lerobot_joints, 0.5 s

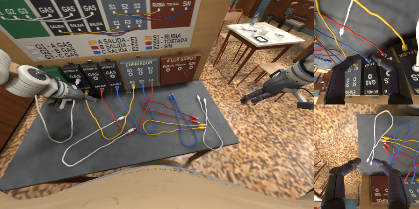R joints 141 61 -122 128 -79 16 53, 344 -366 241, 20 3 -98, -17 99 0, 27, tips 0 -22 146, 0 22 146. L joints 104 65 -104 125 -62 -14 35, 419 316 161, 44 -18 -88, 37 93 0, 27, tips 0 22 146, 0 -21 146. Torso joints 527. Base. Head 0 54. Camera 92 0 567, 58 0 -81, 0 -100 0
{"right_j1.pos": 140.7, "right_j2.pos": 61.4, "right_j3.pos": -122.3, "right_j4.pos": 127.7, "right_j5.pos": -79.2, "right_j6.pos": 15.6, "right_j7.pos": 53.4, "right_grip.pos": 21, "right_thumb_x.pos": 0.0, "right_thumb_y.pos": -22.1, "right_thumb_z.pos": 145.9, "right_index_x.pos": 0.0, "right_index_y.pos": 21.5, "right_index_z.pos": 146.5, "left_j1.pos": 104.4, "left_j2.pos": 65.4, "left_j3.pos": -104.2, "left_j4.pos": 125.1, "left_j5.pos": -62.3, "left_j6.pos": -13.8, "left_j7.pos": 35.2, "left_grip.pos": 21, "left_thumb_x.pos": 0.0, "left_thumb_y.pos": 22.4, "left_thumb_z.pos": 146.0, "left_index_x.pos": 0.0, "left_index_y.pos": -21.3, "left_index_z.pos": 146.4, "t1.pos": 527.2, "forward.pos": 0.0, "left.pos": 0.0, "turn_left.pos": 0.0, "pan.pos": -0.1, "tilt.pos": 54.1}

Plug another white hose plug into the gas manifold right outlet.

{"right_j1.pos": 140.6, "right_j2.pos": 61.5, "right_j3.pos": -122.4, "right_j4.pos": 127.8, "right_j5.pos": -79.1, "right_j6.pos": 15.4, "right_j7.pos": 53.4, "right_grip.pos": 22, "right_thumb_x.pos": 0.0, "right_thumb_y.pos": -22.3, "right_thumb_z.pos": 146.0, "right_index_x.pos": 0.0, "right_index_y.pos": 21.8, "right_index_z.pos": 146.1, "left_j1.pos": 99.0, "left_j2.pos": 53.3, "left_j3.pos": -106.7, "left_j4.pos": 133.7, "left_j5.pos": -58.9, "left_j6.pos": -15.9, "left_j7.pos": 29.9, "left_grip.pos": 21, "left_thumb_x.pos": 0.0, "left_thumb_y.pos": 22.4, "left_thumb_z.pos": 146.0, "left_index_x.pos": 0.0, "left_index_y.pos": -21.3, "left_index_z.pos": 145.8, "t1.pos": 527.8, "forward.pos": 0.1, "left.pos": 0.0, "turn_left.pos": 0.0, "pan.pos": -0.1, "tilt.pos": 54.0}
